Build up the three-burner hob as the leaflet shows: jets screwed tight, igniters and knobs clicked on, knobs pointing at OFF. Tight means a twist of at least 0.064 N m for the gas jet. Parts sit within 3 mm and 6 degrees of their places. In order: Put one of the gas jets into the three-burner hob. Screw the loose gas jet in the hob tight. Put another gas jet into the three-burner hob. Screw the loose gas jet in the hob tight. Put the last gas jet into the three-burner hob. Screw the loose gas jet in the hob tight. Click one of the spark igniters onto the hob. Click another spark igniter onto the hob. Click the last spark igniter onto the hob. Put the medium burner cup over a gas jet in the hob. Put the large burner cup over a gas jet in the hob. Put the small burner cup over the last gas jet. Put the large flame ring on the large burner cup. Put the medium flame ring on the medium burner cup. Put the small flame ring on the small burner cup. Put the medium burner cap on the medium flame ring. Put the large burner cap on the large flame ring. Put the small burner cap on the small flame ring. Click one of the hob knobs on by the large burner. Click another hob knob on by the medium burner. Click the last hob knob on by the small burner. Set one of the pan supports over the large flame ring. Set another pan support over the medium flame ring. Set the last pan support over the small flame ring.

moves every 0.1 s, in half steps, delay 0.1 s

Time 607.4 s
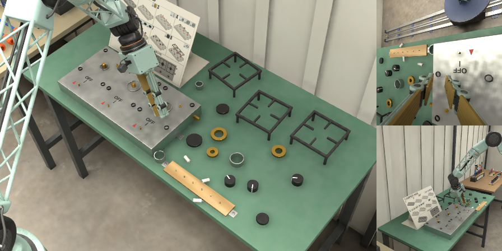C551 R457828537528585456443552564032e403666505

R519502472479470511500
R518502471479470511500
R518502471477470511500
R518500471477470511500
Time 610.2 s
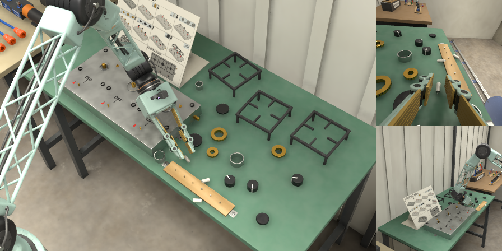C551 R478846505545557431416500445032e417691517

R496518502
R498522503
R500518500
R500512500
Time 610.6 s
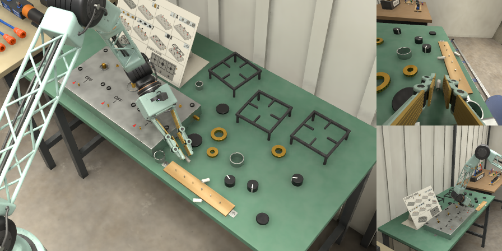C551 R477849505545557431416500445021e417693518

hold
R500500500
R500500500500500500479
R500500500
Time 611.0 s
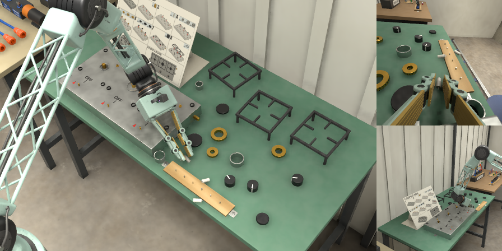C551 R477850505545557431416500445021e418694519

hold
hold
hold
hold
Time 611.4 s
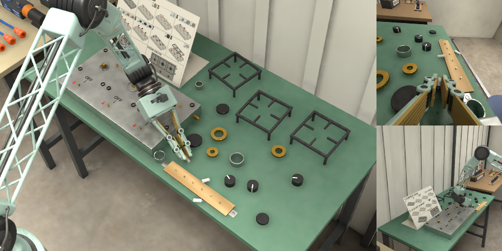C551 R477850505545557431416500445010e418694519

hold
hold
R499472502
R499442506
R491426518503500502500
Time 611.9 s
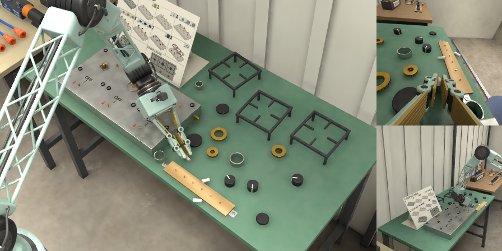C551 R477846505545557431416500445010e417693518

R488428530507500504500
R482442541514502511500
R481460547523502516500
R478476552530502521500
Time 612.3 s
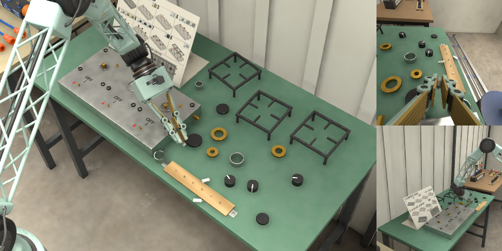C551 R474832512542565437416500445010e412678511

R477484556533500523500
R476488558533500523500
R475490560535500524500
R475490560535502524500
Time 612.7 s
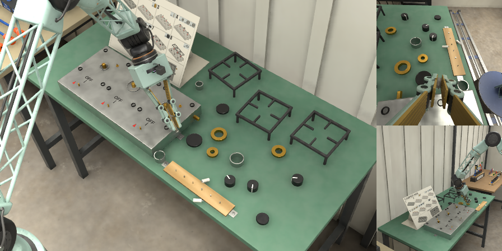C551 R469829524531583453416500445010e410666502

R475490560536502522500
R477492561536500522500
R475490560535500524500
R477490561536500525500
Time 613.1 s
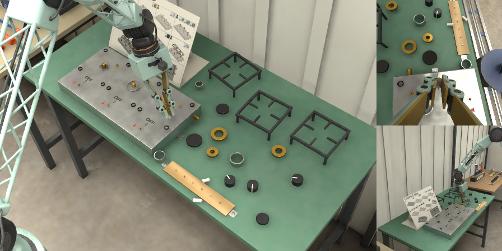C551 R463827537518595474416500445010e411657493

R475490560536500525500
R476490558536500525500
R475490560535500524500
R476492558535502524500
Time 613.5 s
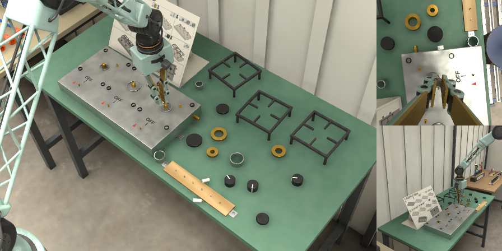C551 R458824550502600497416500445010e413652486

R475492560535502524500
R476490558538500523500
R475490560538500523500
R476490558536500525500
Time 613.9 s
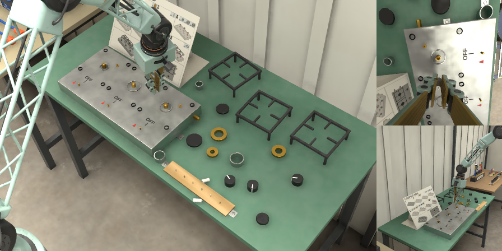C551 R452822562487597520416500445010e417651482

R479494557535500524500
R479504553535500524500
R481514547534500521500
R487530537526502516500
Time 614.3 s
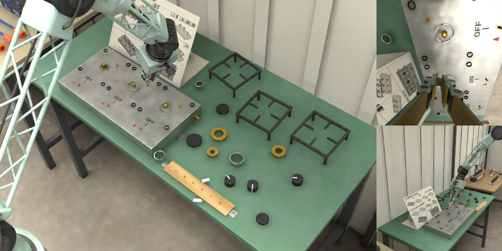C551 R447821574473587540416500445010e424654481

R490544527
R494550517505500503500
R499544506
R500524500
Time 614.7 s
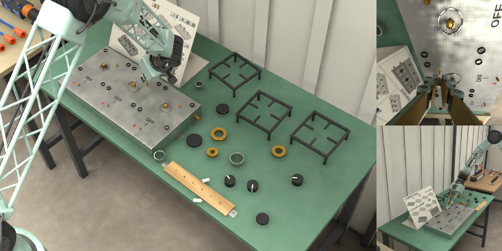C551 R445830579468582548417499445010e430662486

hold
hold
R500500500
R500504500
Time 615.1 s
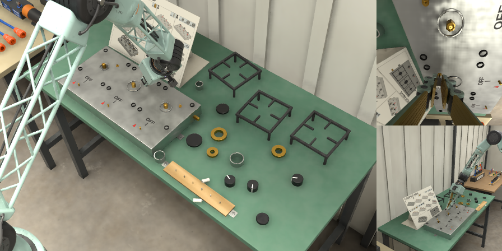C551 R445832579469582548416500445010e431664487

R500508500
R499514502
R499516502
R500514500
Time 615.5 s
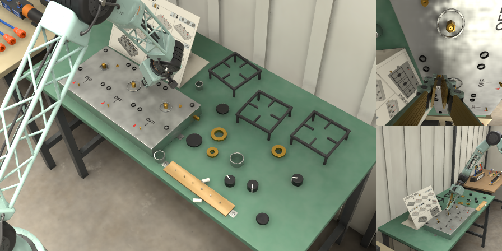C551 R445834579468582548416500445010e432665488

R500508500
hold
R500502500
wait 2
R499508502
R498512503
